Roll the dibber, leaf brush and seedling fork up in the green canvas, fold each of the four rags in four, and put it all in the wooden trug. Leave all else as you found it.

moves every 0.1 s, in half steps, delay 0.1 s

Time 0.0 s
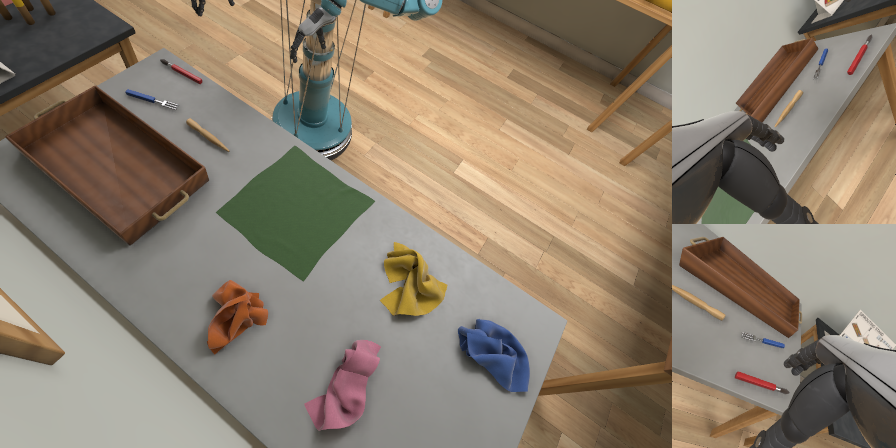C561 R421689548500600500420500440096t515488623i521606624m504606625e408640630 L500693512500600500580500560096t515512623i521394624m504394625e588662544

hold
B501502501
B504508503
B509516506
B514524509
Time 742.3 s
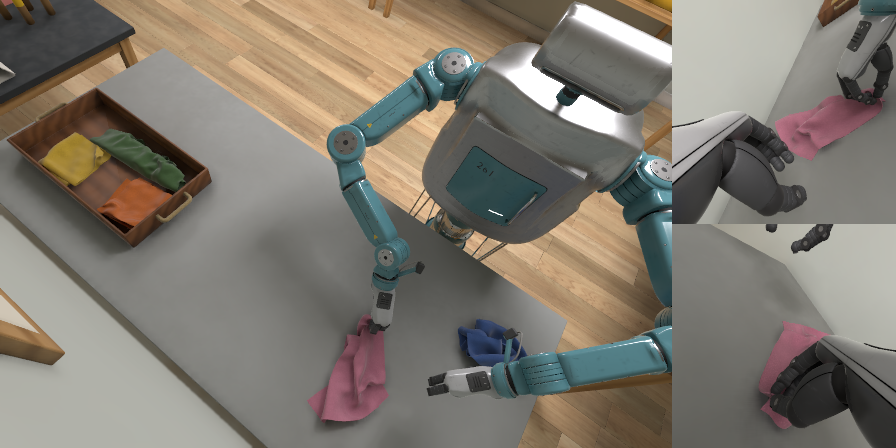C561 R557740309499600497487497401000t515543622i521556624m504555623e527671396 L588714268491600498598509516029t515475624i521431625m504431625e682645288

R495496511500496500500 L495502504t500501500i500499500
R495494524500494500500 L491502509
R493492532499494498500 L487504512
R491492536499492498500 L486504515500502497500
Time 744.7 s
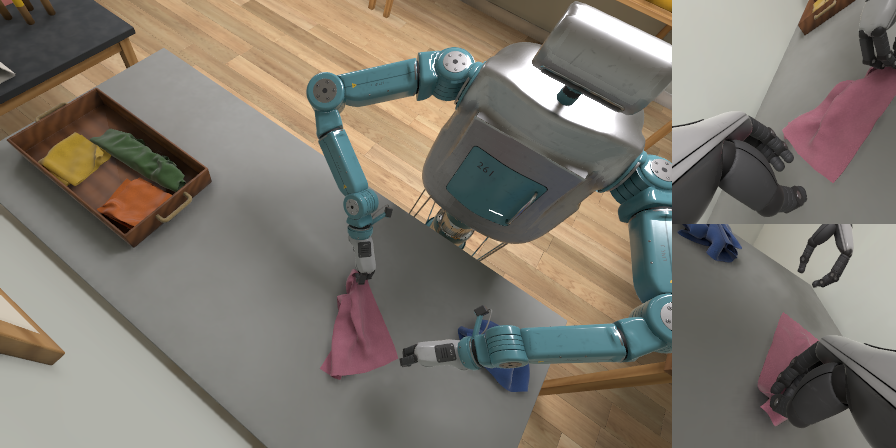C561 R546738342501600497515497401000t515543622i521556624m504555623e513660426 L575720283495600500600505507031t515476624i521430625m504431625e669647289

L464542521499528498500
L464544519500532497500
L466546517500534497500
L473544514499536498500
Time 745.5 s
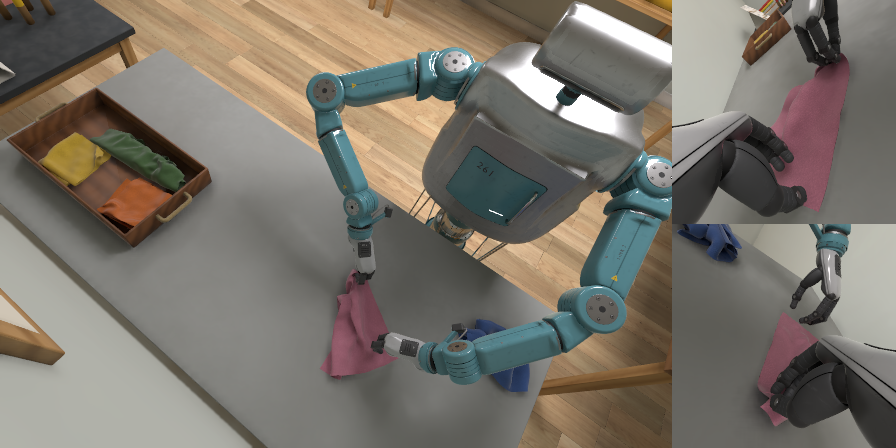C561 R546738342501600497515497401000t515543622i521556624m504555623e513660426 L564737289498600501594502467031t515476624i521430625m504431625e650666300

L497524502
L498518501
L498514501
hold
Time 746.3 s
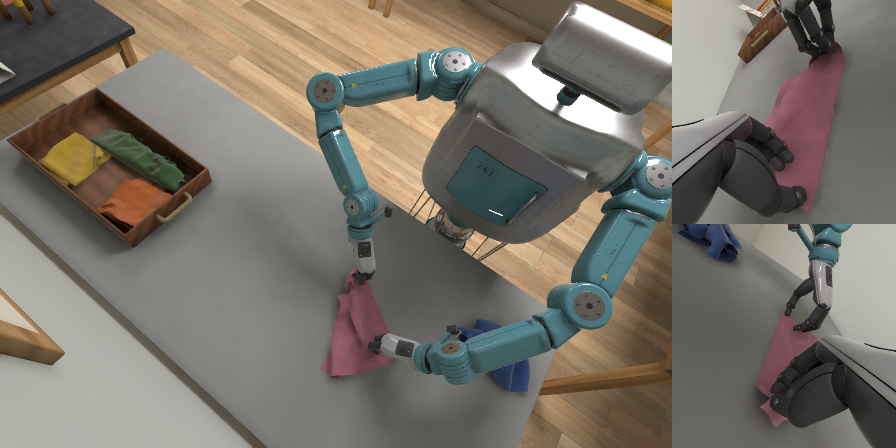C561 R546738342501600497515497401000t515543622i521556624m504555623e513660426 L563742290498600501594503467031t515476624i521430625m504431625e648670303

L500502500
L500504500
L500508500
L500508500
L500508500
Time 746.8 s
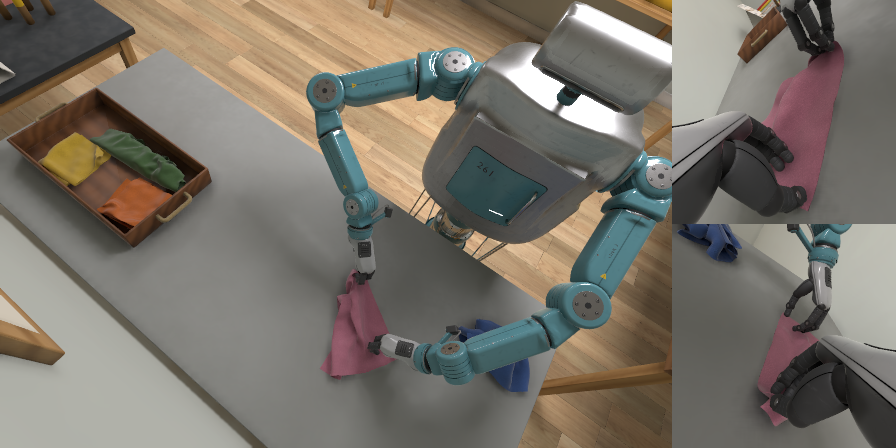C561 R546738342501600497515497401000t515543622i521556624m504555623e513660426 L563743290498600501594503467031t515476624i521430625m504431625e647670304

L500510500
Lt500499500
Lt500493499i500504499m500502499
Lt501487497i499508498m500504498
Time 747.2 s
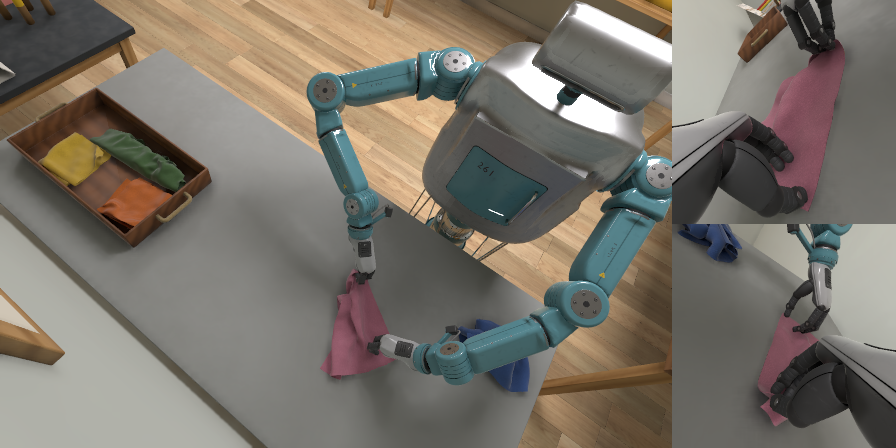C561 R547738342501600497515497401000t515543622i521556624m504555623e513660426 L563743290498600501594502467031t515477624i521430625m504431625e647670304

Lt501484497i499510498m500505499
Lt501487497m500504499
Lt501492498i500505499m500504500
Lt500495499i500504499m500504500
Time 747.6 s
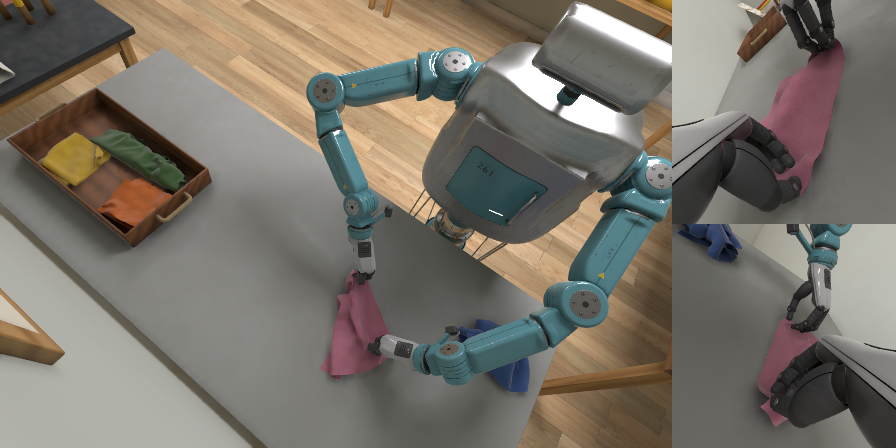C561 R546738342501600497515497401000t515543622i521556624m504555623e513660426 L563744289498600501594502467011t516463621i520439623m504435624e647671304

L503506500
L503508500t500497500i500503500m500503500
L503508500t500497499i500503500m500502500
L503510500t500497499i500503500m500502500
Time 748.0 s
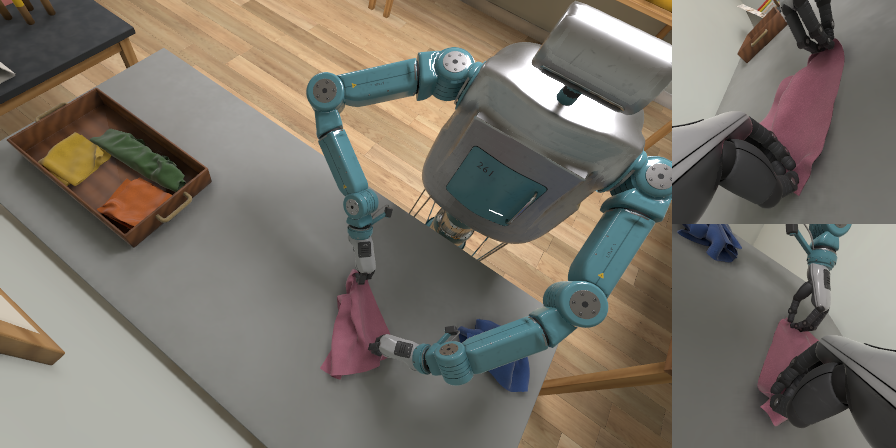C561 R546738342501600497515497401000t515543622i521556624m504555623e513660426 L563744290497600501594503467002t516459621i520443623m504440623e647671305

Lt500496499i500503499m500502500
Lm500502500
hold
Lt500495499i500504500
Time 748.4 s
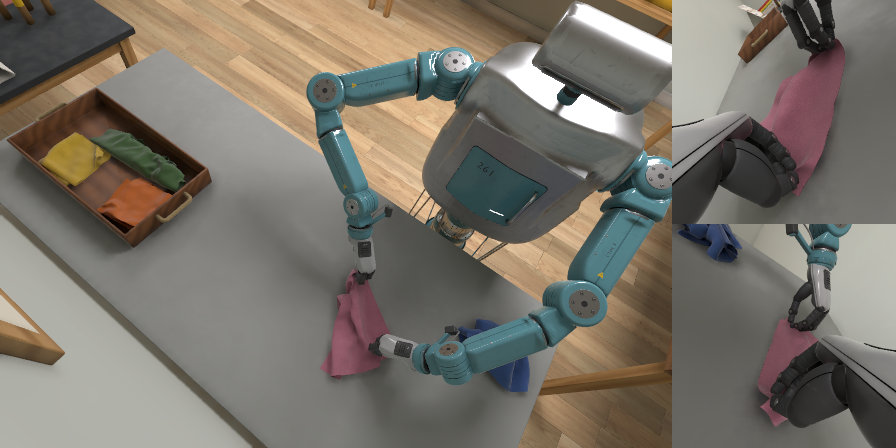C561 R546738342501600497515497401000t515543622i521556624m504555623e513660426 L563744290497600501594503467001t516459621i521444623m504442623e646671305

L504512499m500502500
Li500504499
L506512501t501493498i500505499m500503500
hold
L504510499
Lt500492497i500506498m500503499
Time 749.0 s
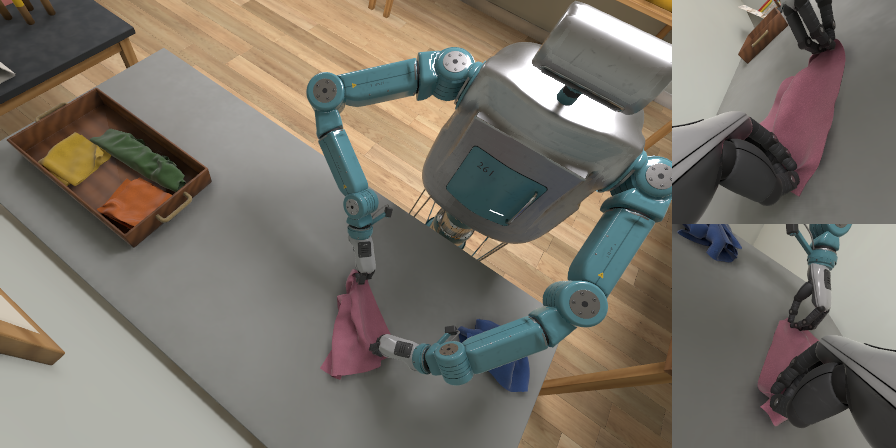C561 R546738342501600497515497401000t515543622i521556624m504555623e513660426 L563744290497600501594503467000t516459622i521445624m504443624e647671305

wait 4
Lt500491497
hold
hold
L506504501
L508498501
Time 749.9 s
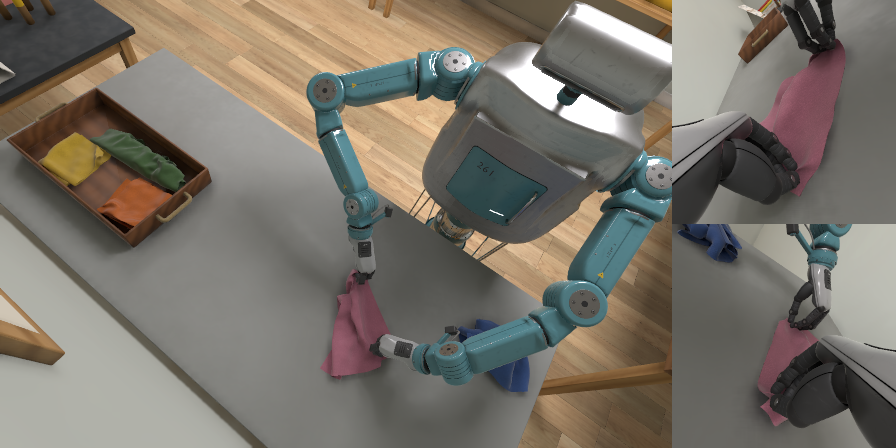C561 R546738342501600497515497401000t515543622i521556624m504555623e513660426 L563744290497600501594503467000t516459622i521445624m504444624e646671305

L507490500i499507498
L504482499
L503480500m500502500
L503484500m500503500
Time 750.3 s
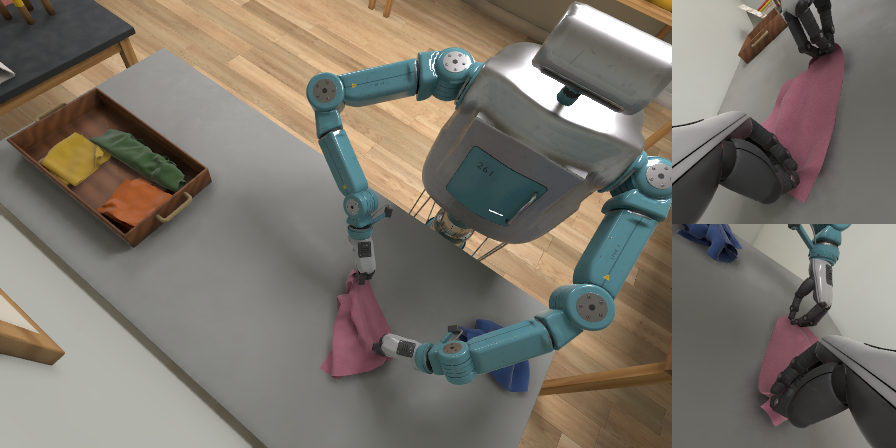C561 R546738342501600497515497401000t515543622i521556624m504555623e513660426 L564741290498600501594503467000t516458622i521445624m504445623e649670303

Lt501491497
hold
L500500500t501490497i500508497
hold
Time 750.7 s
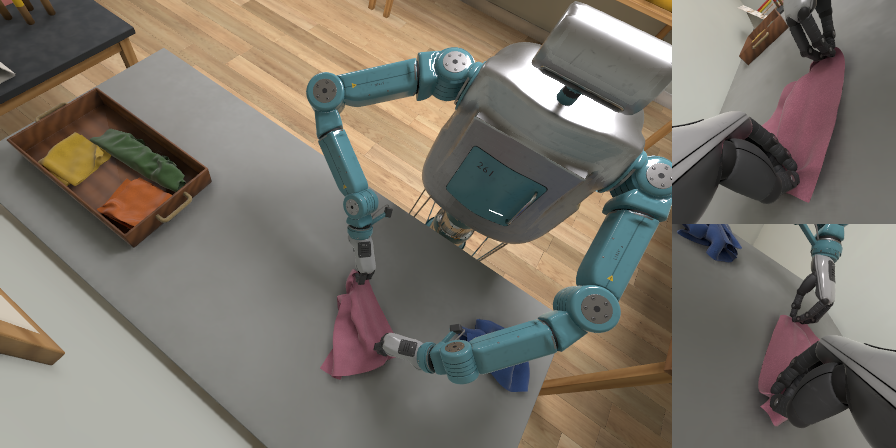C561 R546738342501600497515497401000t515543622i521556624m504555623e513660426 L564740290498600501594502467000t516458622i521445624m504446624e650669301

Lm500503498
Lt501490496
Li499508497
Lt501492497m500502500
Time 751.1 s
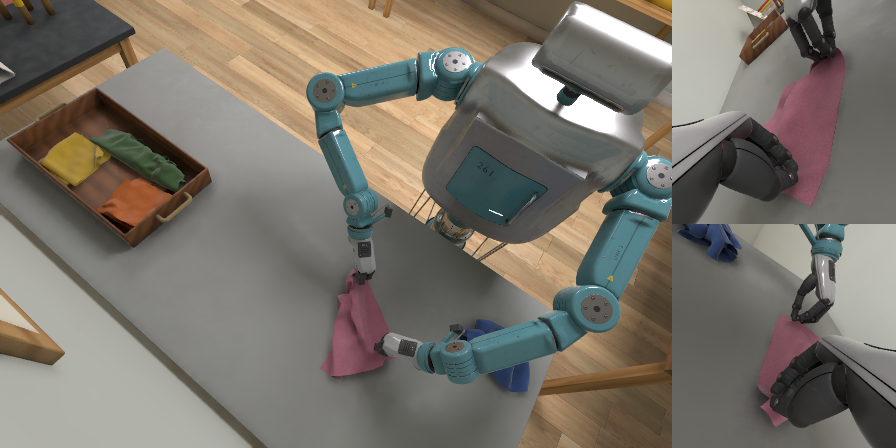C561 R546738342501600497515497401000t515543622i521556624m504555623e513660426 L564740290498600501594502467000t515455622i521447624m504448623e650669301

Lt500507503i500496502m500496503
R497494500 L503490500500498500500t500503502i500501501m500501502
R495486496 L507480503501496502500t500501502m500502502
R496488498 Li500505500
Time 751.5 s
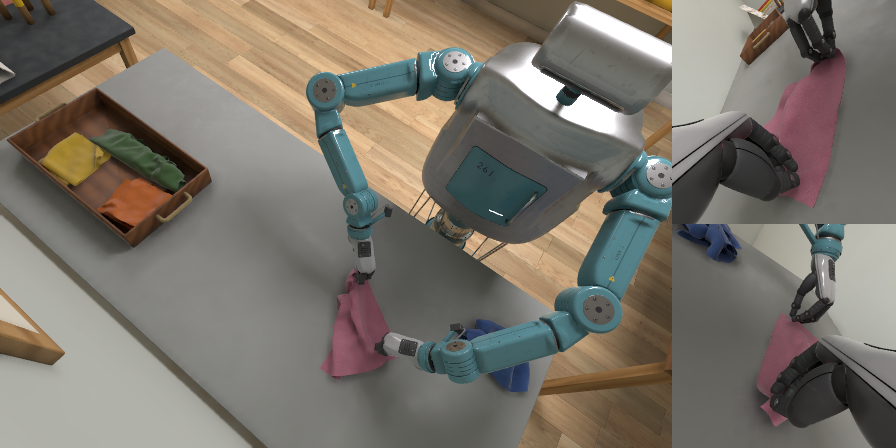C561 R546737342501600497515497401000t515543622i521556624m504555623e513660427 L565738290498600501595503468000t515459624i521445625m504447625e651668301

L503494500500498500500t500497499i500502499m500501499
L498500501t501490497i500507498m500503498
Lt501488496i499508497m500504498
Lt501496499i500503499m500501500
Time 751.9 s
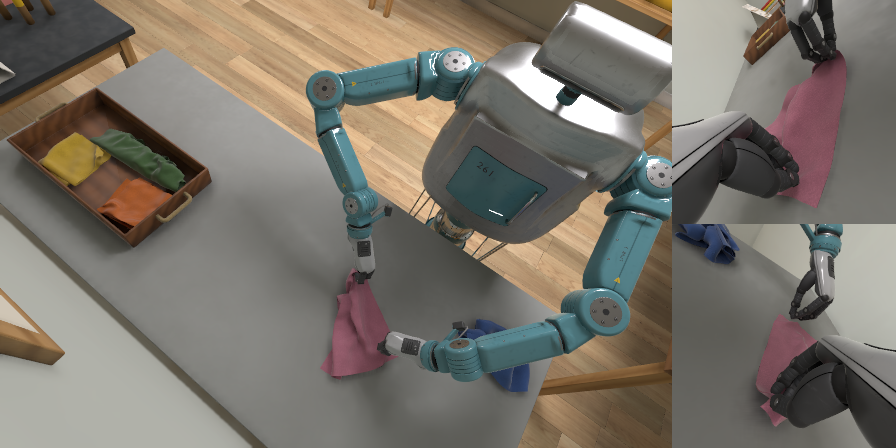C561 R546736341501600497515497401000t515543622i521556624m504555623e513659427 L565737290497600501595503469000t515457624i521448625m504449625e653667299

hold
Lt501499499i500501499m500499500
R500502497 L497500500t500508501i500493501m500490501
R502506496500498500500 L496500501500502500500t500520501i500484501m500479502
R502508496 L494500502t500524500i500479500m500477500
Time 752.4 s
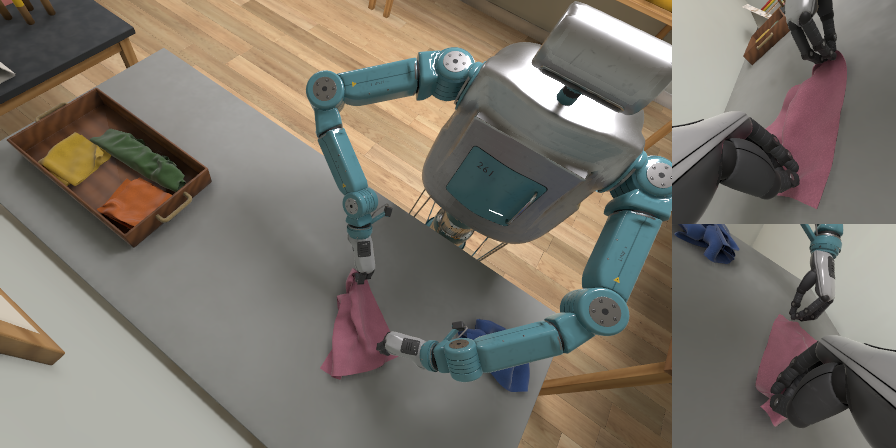C561 R546736341501600497515497401000t515543622i521556624m504555623e513659426 L565737290497600501595503469000t515460624i521444626m504445625e652667299

R502508496500496500500 L494500502499502498500
R502506496 L493498500
R502506496 L493498500499502498500i500496500
R502506496500498500500 L494500502t500501500
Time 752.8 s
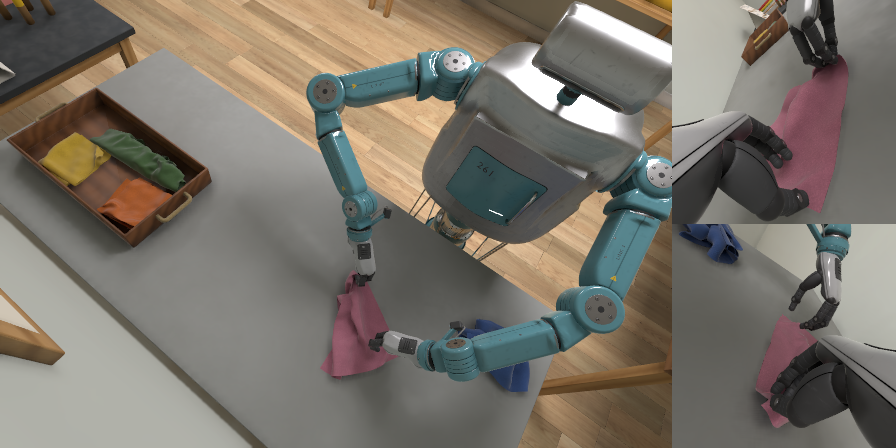C561 R546738340501600497517497402000t515543622i521556624m504555623e513660425 L563737290498600501595502467041t515481624i521426625m504425625e650667300

L496500501
R500502497
hold
R500500500
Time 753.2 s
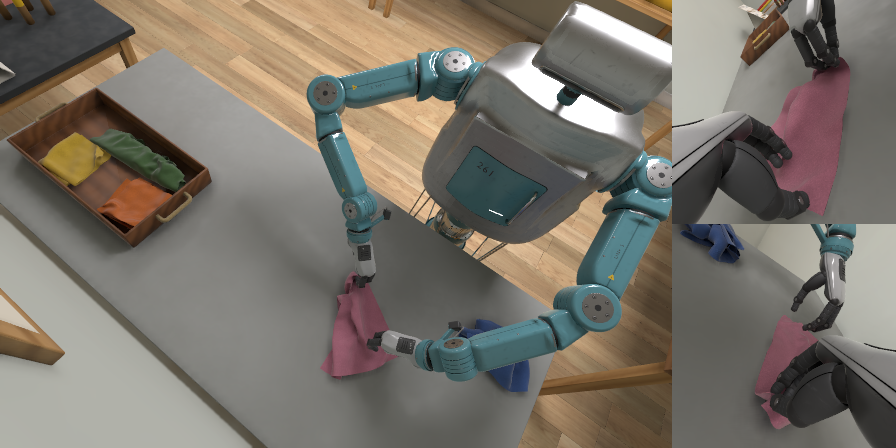C561 R546738340501600497518497402000t515543622i521556624m504555623e513660424 L563737290498600501594502467042t515482624i521425626m504425625e649667301

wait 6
L501506502500502500500
L501514502500504500500
L500520503500506500500
L500520503500506500500
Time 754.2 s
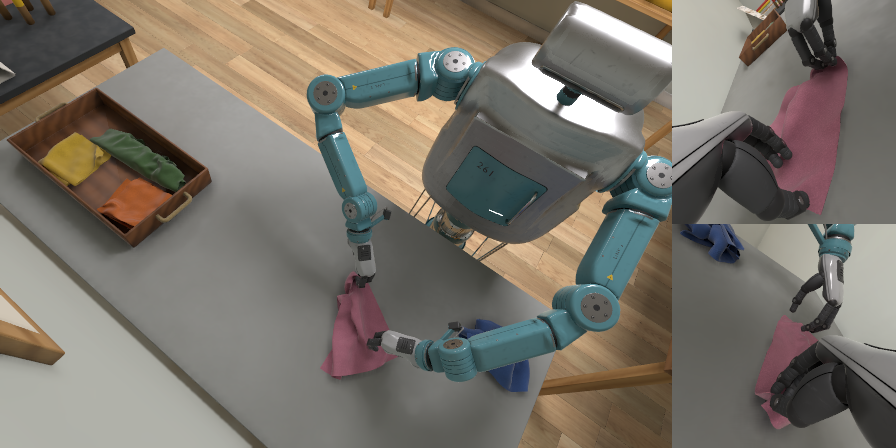C561 R546738340501600497518497402000t515543622i521556624m504555623e513660424 L563738291498600501594502466042t515482624i521425626m504425625e649668302

L501520504500506500500
L501516504
L500510503500502500500
L500504500
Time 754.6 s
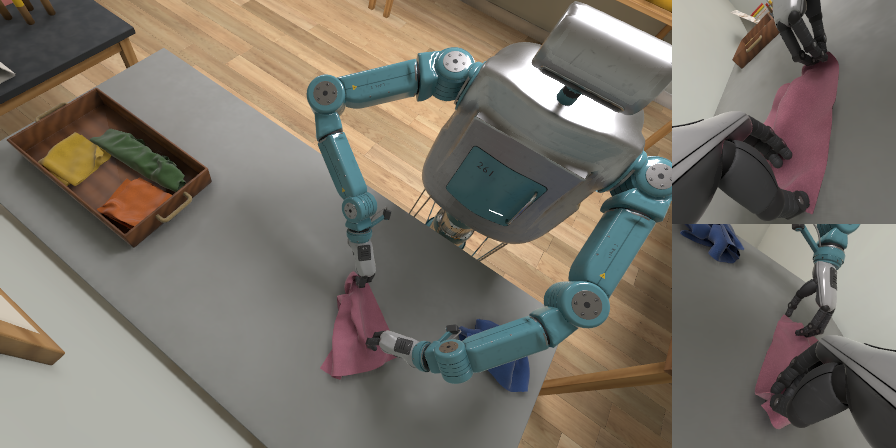C561 R546738340501600497518497402000t515543622i521556624m504555623e513660424 L563742291498600501592502462042t515482624i521425626m504425625e647670304

hold
hold
L500502500
L500506500
L500508500
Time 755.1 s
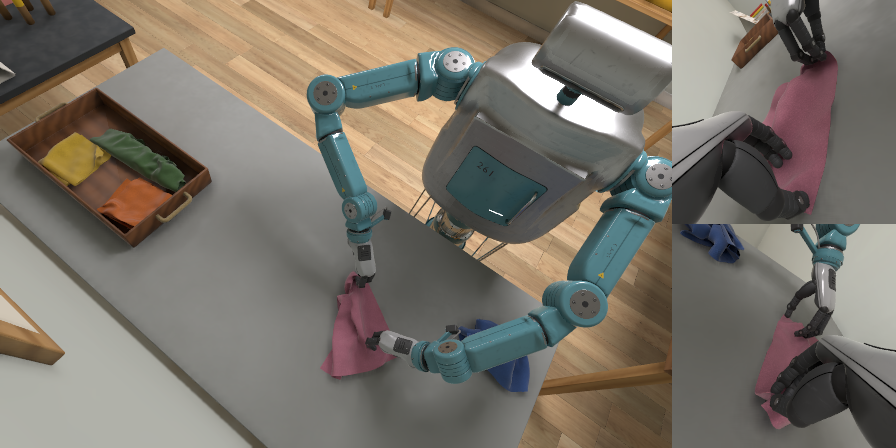C561 R546738340501600497518497402000t515543622i521556624m504555623e513660424 L563743291498600501592502462042t515482624i521425626m504425625e646671305

L500508500
L500510500
hold
Li500501500
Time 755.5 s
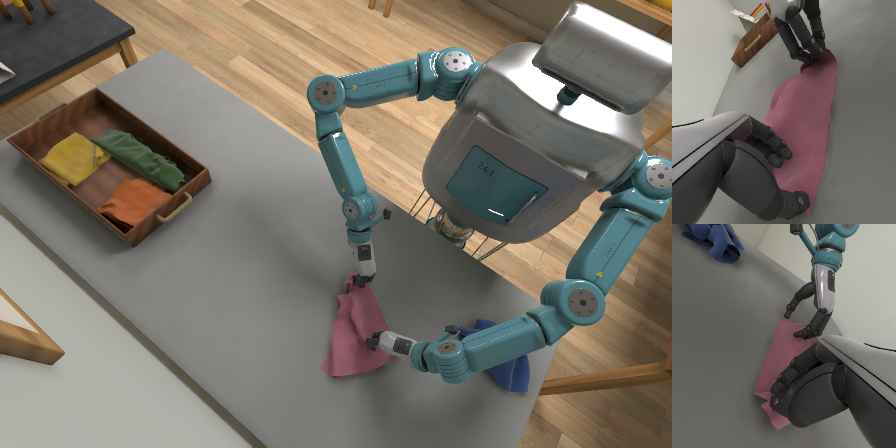C561 R547738340501600497518497402000t515543622i521556624m504555623e513660424 L563743291498600501592502462042t515482624i521425626m504425625e645671305

Lt500493499i499505499m500502499
Lt501487498i499509498m500504499
Lt501484497i499510498m500505499
Lt501486498i500508499m500505500
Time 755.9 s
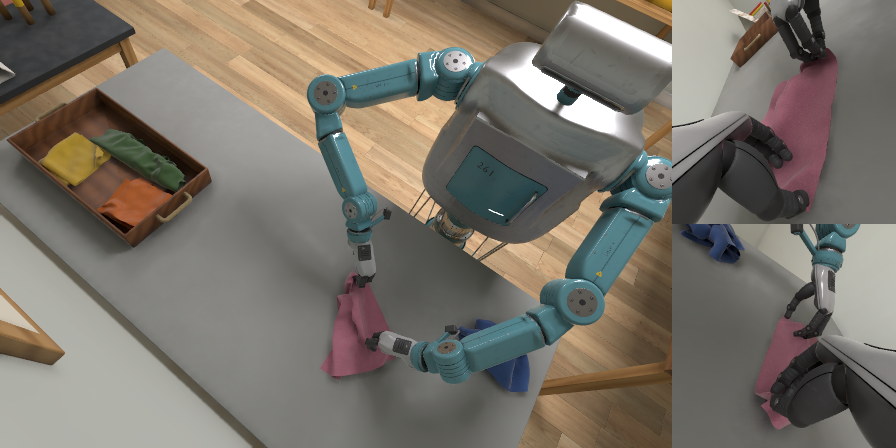C561 R547738340501600497518497402000t515543622i521556624m504555623e513660424 L563743291499600500592501462036t515479623i521429625m504427624e645671306

Lt501490499i500506500m500504500
Li500505500m500504500
L503508500t500495499i500505499m500505499
Lt500495499i500505499m500505500
